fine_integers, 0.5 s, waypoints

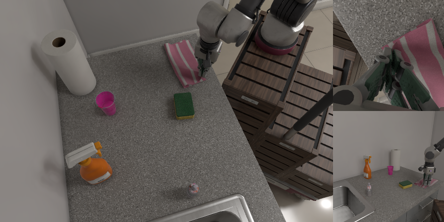R 458 293 41, 0 -1 -100, 100 7 0, 2. Camera 296 868 802, 24 -40 -88, -88 -48 -1
45770,29270,4090,21327,22979,-164,199

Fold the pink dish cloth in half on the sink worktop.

45555,29171,2698,21494,22820,-39,2015
